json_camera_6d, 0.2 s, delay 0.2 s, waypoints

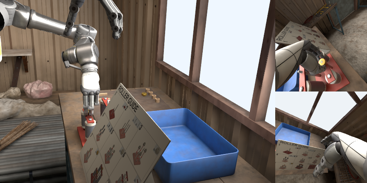R -114 -150 708, -4 94 34, 100 6 -6, 104, tips 9 -10 133, 25 112 135, 7 113 135, -11 113 131. L -194 74 1106, -4 94 35, -26 -35 90, 23, tips 15 -31 133, 25 -70 135, 7 -70 134, -11 -44 62. Base. Camera 569, 4 -94 -33
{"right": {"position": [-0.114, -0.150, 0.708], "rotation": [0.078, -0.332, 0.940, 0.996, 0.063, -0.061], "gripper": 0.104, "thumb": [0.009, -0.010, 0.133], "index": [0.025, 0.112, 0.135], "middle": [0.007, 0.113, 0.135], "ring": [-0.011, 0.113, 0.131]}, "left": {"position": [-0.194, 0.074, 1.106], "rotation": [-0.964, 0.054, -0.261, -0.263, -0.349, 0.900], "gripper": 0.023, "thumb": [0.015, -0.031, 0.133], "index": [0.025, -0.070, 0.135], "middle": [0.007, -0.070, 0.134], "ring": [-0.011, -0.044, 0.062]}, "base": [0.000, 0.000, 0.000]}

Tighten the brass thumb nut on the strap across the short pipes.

{"right": {"position": [-0.114, -0.150, 0.707], "rotation": [0.078, -0.332, 0.940, 0.996, 0.064, -0.060], "gripper": 0.104, "thumb": [0.009, -0.010, 0.133], "index": [0.025, 0.112, 0.135], "middle": [0.007, 0.113, 0.135], "ring": [-0.011, 0.113, 0.131]}, "left": {"position": [-0.192, 0.074, 1.105], "rotation": [-0.985, -0.102, 0.142, 0.168, -0.330, 0.929], "gripper": 0.008, "thumb": [0.015, -0.041, 0.131], "index": [0.025, -0.065, 0.134], "middle": [0.007, -0.066, 0.133], "ring": [-0.011, -0.045, 0.061]}, "base": [0.000, 0.000, 0.000]}
